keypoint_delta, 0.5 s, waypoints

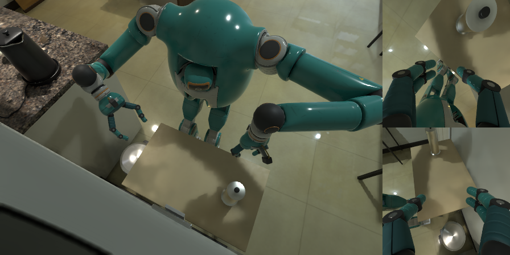R -225 625 336, 56 69 -46, -64 1 -76, 79, tips 0 -49 145, 12 47 147, -12 47 146. L 183 634 240, 1 100 0, -96 1 -27, 40, tips 0 29 145, 12 -28 146, -12 -28 147. Base. Camera 835, -1 88 47, 100 2 0

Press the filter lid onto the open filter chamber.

done
